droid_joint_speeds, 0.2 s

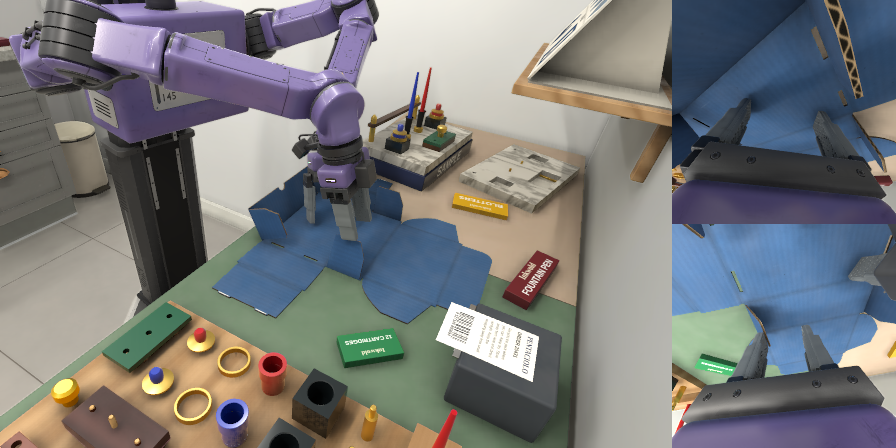R joints 110 14 61 68 -47 -73 56, 637 -43 75, 25 13 -96, -22 97 7, 49. L joints 114 19 56 95 -61 -60 52, 539 25 18, 24 -15 -96, 55 84 0, 88. Torso joints 681. Base. Camera 950 -530 466, -49 67 -57, 77 63 8

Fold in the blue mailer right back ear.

[-0.16, -0.16, -0.01, 0.00, -0.21, 0.17, 0.15, 0.46, 0.03, 0.02, -0.01, 0.05, -0.02, 0.01, 0.03, 0.06, 0.000, 0.000, 0.000, 0.00]
